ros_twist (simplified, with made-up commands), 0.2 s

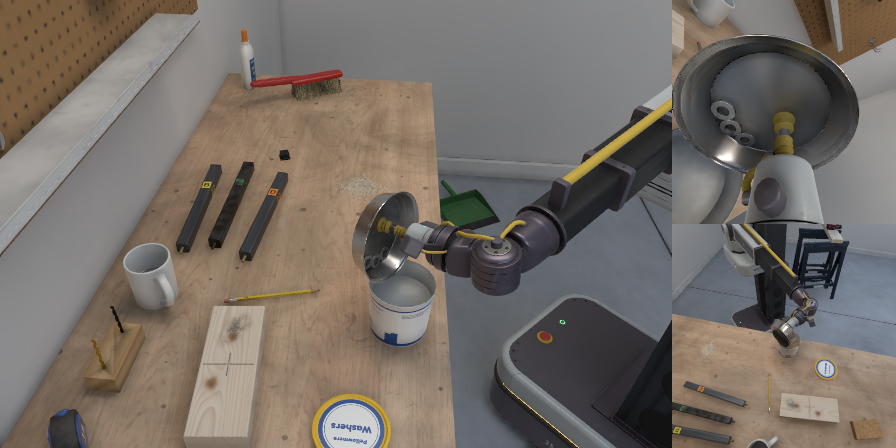R 228 798 193, 97 21 -14, 19 -28 94, 0. Camera -246 1276 746, 60 -49 -64, -63 -78 0

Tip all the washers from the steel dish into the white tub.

twist: {linear: {x: -0.059, y: -0.014, z: 0.019}, angular: {x: 0.17, y: -0.70, z: 0.02}}
gripper: {position: 0.000}
